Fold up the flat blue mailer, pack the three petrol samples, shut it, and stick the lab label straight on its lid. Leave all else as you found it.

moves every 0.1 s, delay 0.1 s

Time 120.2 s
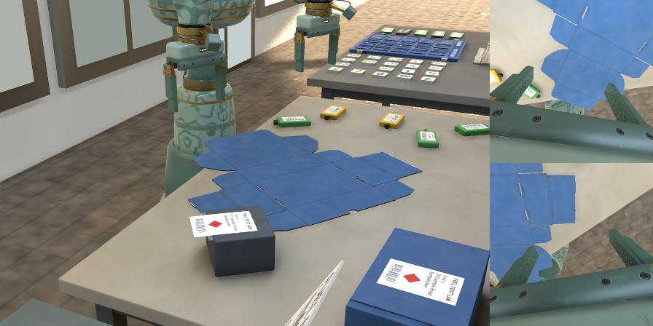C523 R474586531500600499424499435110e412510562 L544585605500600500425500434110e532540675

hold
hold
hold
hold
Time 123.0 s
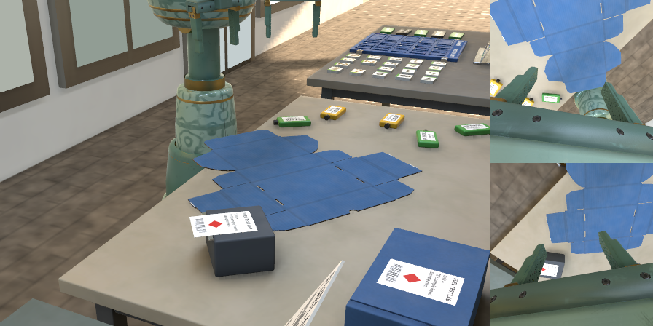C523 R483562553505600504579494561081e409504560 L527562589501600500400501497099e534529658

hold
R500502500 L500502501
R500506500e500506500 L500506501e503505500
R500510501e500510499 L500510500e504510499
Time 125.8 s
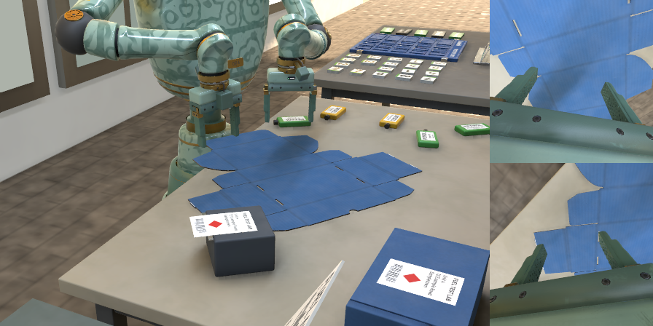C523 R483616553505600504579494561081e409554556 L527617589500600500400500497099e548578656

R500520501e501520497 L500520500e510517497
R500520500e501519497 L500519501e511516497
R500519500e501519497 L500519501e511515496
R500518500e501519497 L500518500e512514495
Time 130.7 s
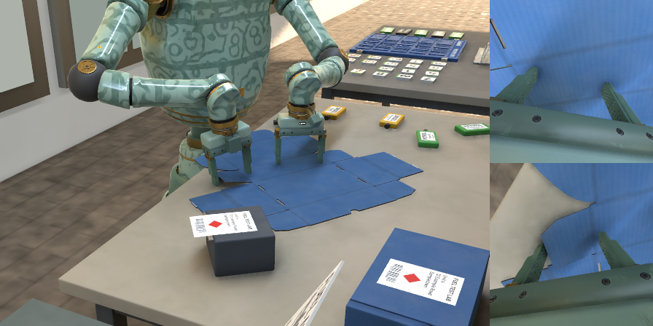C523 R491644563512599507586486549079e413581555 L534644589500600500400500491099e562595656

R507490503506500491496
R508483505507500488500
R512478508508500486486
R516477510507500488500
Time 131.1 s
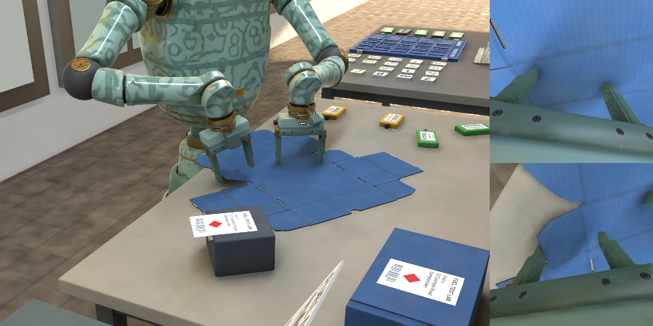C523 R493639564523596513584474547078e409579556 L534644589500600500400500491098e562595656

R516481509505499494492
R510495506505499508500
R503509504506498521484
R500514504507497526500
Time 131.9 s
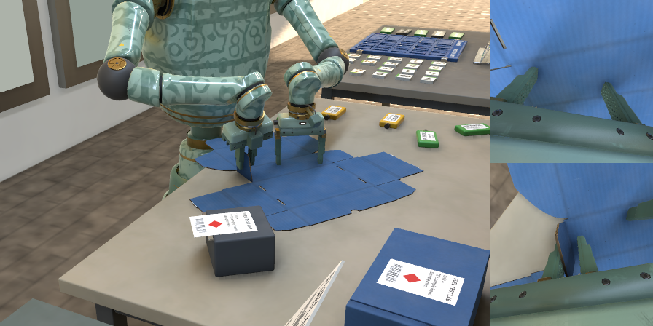C523 R498638570489593535588492547020e433578551 L534644589500600500400500491098e562595656

L499487501
L499479500
L500479500
L500488500
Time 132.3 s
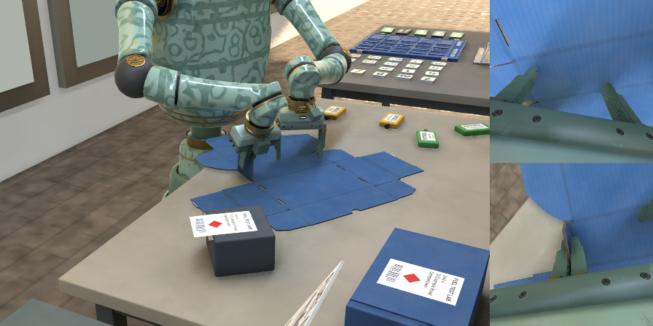C523 R498638570477589540587500549002e439577551 L534639589500600500400500491099e564593655

L500496500
hold
hold
R501499503501503501500 L503478501
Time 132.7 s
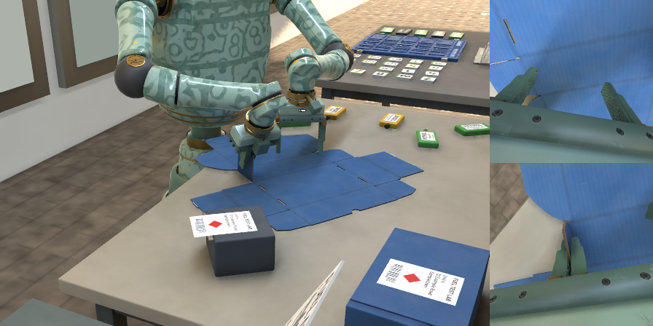C523 R498638570477589540587500549002e439577551 L534636589500600500400500491099e565591654

R504496506500507500500 L508458503500498500500
R509496509500512500500 L519459509500495500500
R513498514500518500500 L529469515501493500497
R520499519500523500500 L540479520501491500500e529485522
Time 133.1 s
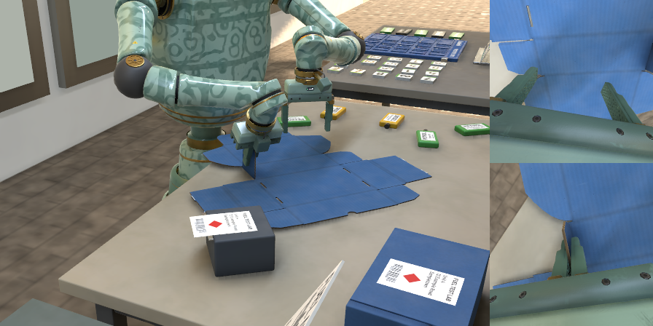C523 R501637573483589543593500536002e439577551 L540621592500600499401500486098e572583654

R526499523500527500500 L548485523501489500497e529490530
R532499525500529500500 L550488525500488500500e528490534
R535499525501529500500 L550488525500488500497e525488534
R536499523501529500500 L550488525501488500500e522488534
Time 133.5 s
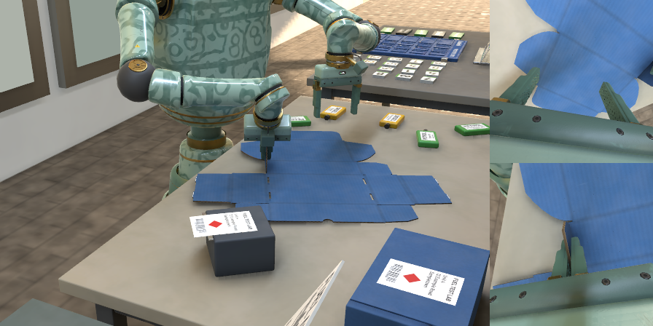C523 R514637583502589545600501494002e440579552 L560614602500600499405500470090e585577666

R536500520500529500500 L549488525501488500497e519488532
R536500516500529500500 L549488524500488500500e516488532
R535499513500529499500 L549488524500488500497e513488531
R534499509500529499500 L549488525501488499500e511489528
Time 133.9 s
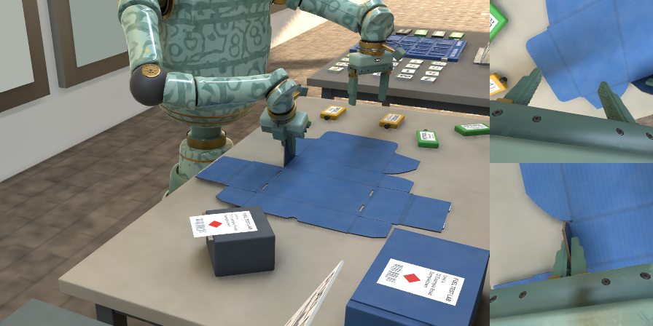C523 R530637590522589540587501450002e446583555 L582609613500600499412499452084e594572681

R534500506500529499500 L548489524501489499500
R536500504500529500500 L544494522500490500500
R537499503500529500500 L538502519500491500496
R537499503500529499500 L526519513500493499500
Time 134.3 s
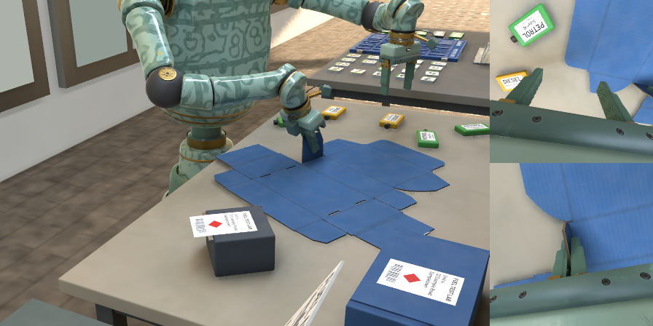C523 R546637593537589526556501417002e454585559 L603606623500600500421499439080e598567693

R538499504500529499500 L515532508500496499500
R539500503500529500500 L506523504
R539499501500529500500 L501508501
R536499499499530499500
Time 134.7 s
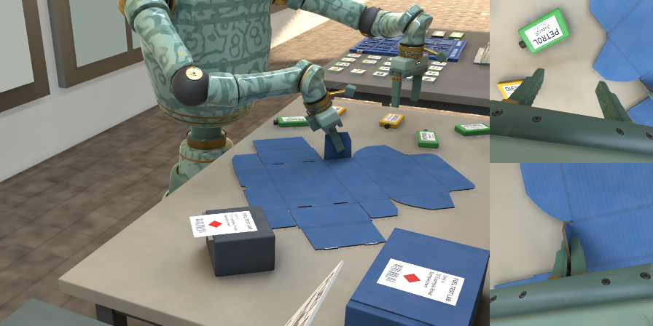C523 R563637594544589507513501401002e468587566 L609615626500600500424500435080e596572697

R532499496499529499500
R527499492499529500500
R522499488499529500500
R517499484499530499500
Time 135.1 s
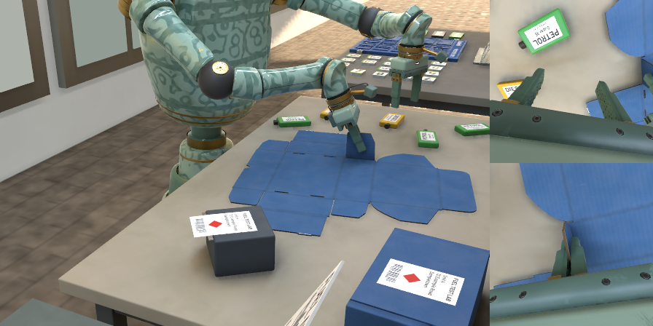C523 R576637592543589486468501405002e482586578 L609615626500600500424500435080e596572697

R511499482499529500500
R506500483500524500500
R503500485500520500500
R500502488499514500500
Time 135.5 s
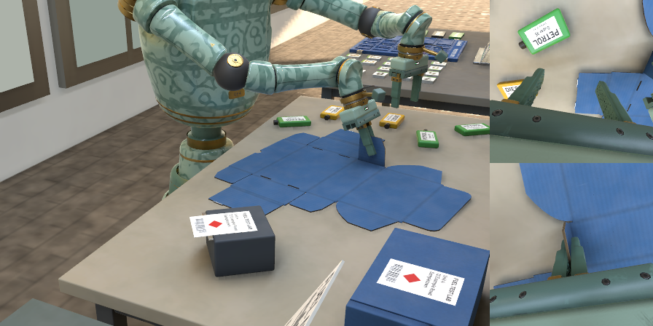C523 R581637585534589470433501426002e491583588 L609615626500600500424500435080e596572697

R499504493499508500500
R499503497500504500500
hold
hold
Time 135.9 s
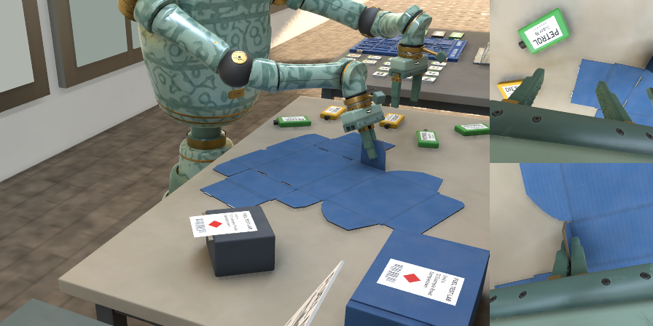C523 R581638582530589466425500434002e493582591 L609615626500600500424500435080e596572697

R499501500499500499514
hold
R500501500500500500500
hold
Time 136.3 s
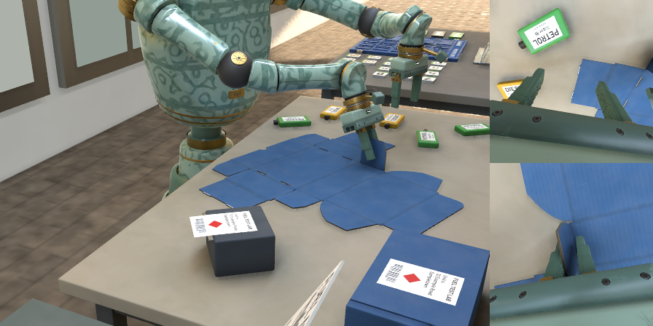C523 R581639582530589466425500434016e493583591 L609615626500600500424500435080e596572697

hold
R499499500
R498496501 L498499497500500500503
R492479508 L488501481499500501500e495506483
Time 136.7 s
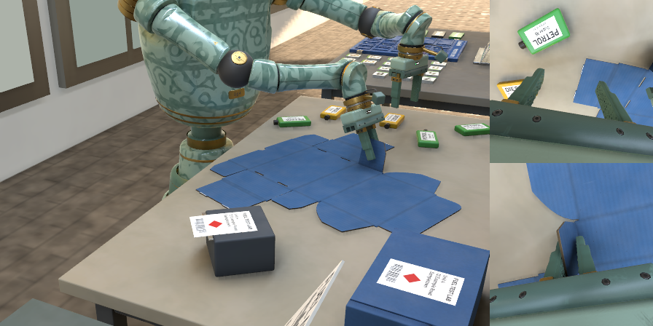C523 R581639582530589466425500434016e493582591 L609615626500600500424500435080e596572697

R484461513501500501500 L476503465498499502507e492509468
R477459507504500503500 L471504458498499502500e490508463
R472467497508500506522 L471505457498499502506
R467477485513499509500 L472504457498499502500
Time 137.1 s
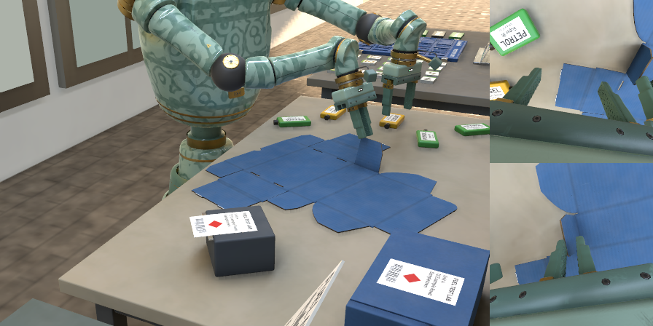C523 R573624585528591470425501434016e489583585 L599617611497600497425496434094e593575685

R461485474516498512539 L473506458498500502505
R458490468517498513500 L476512463497500502500
R458493465517499513516 L480521471497500502500
R461497463513499510500 L486532482496500503500
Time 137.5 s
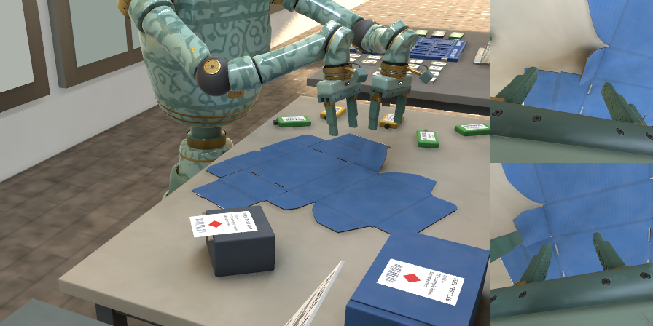C523 R556618574512599493426505433077e481583575 L588622593494600495426492434099e587577669

R463501460508499506500 L491539490496499504481
R464505458504500503500 L490527491496500504500
R465508457 L487511489497500502465
R466509456500500501500 L488507491500500498500
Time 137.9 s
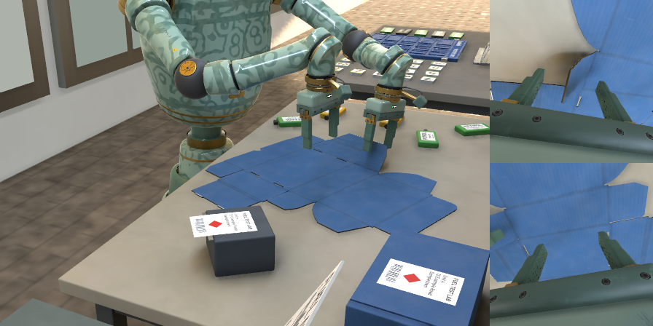C523 R540619556505600504426507433080e470582564 L583634587488599490426484434066e580584665

R467510457 L491511493504500495479
R471516463 L496511496507500492500
R477523470 L498510499508500491488
R486534481 L499505500505500494500
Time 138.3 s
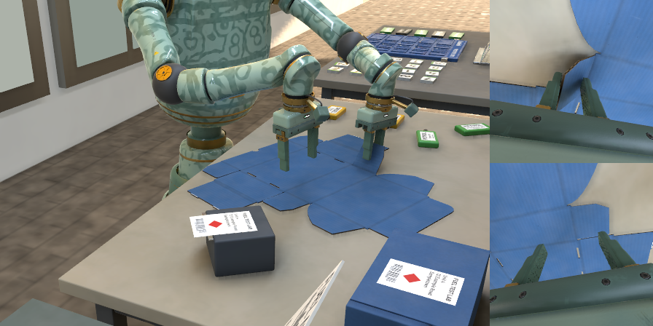C523 R527625538504600504426506433080e458583559 L579638584496600497426495433025e576584659

R494542491 L502507502502499497490
R499529497 L503508503501499499490
L505509505502500498490
L505509505502500498491
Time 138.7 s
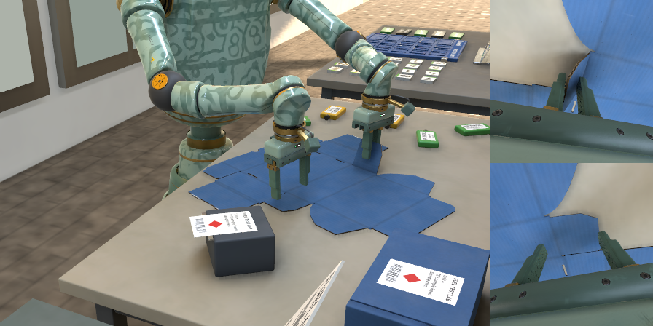C523 R523638534504600504426506433080e456588562 L578637583499600498425497433013e575583657

L503509504502499499495
L503505503502500498489
L502503503
L501503503501500499500
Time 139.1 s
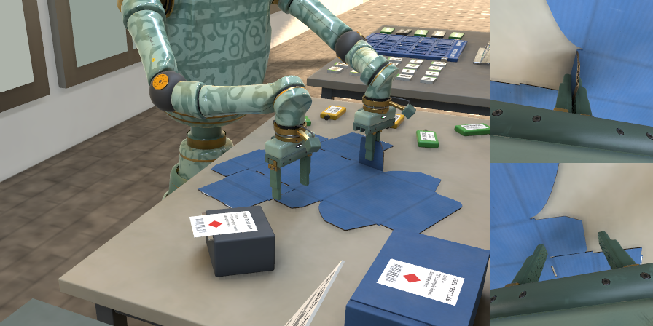C523 R524638534504600504426506433080e456588562 L579639584500600499425499433003e574583657

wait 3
L501503502
hold
hold
R501506504
R503518510
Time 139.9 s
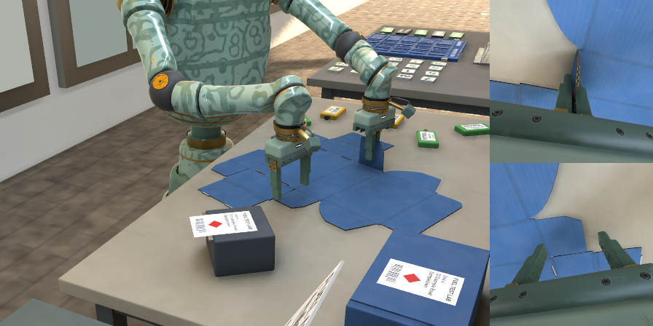C523 R524638534504600504426506433080e456588562 L579639584500600500426500433002e574583657

R503520511
R501512506
R500505502
R500504500
